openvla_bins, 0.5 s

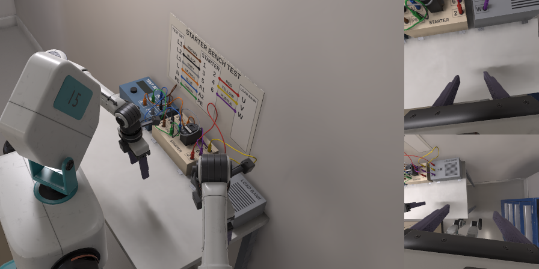R 27 206 1111, 1 53 85, 37 79 -50, 128. L -215 114 1547, 3 67 74, 57 60 -56, 70. Base. Camera 1309, 10 -73 -68

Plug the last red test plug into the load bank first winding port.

done
